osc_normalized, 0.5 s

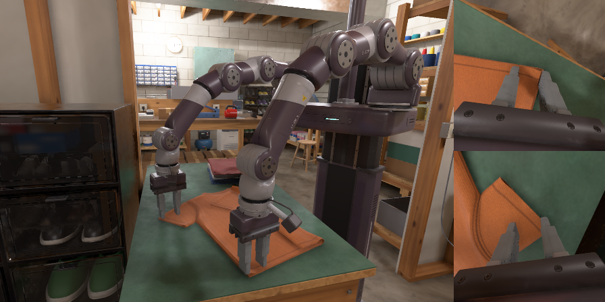R 587 -175 825, -1 -1 -100, 99 -12 -1, 36. L 543 143 825, -1 0 -100, 99 -12 -1, 34. Base. Camera 873 465 1178, -60 -77 -23, -79 61 2

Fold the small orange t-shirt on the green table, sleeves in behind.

[0.000, -0.001, -0.044, 0.000, 0.002, -0.007, 0.23, -0.009, 0.000, -0.043, 0.000, 0.000, 0.000, 0.29, 0.000, 0.000, 0.000]
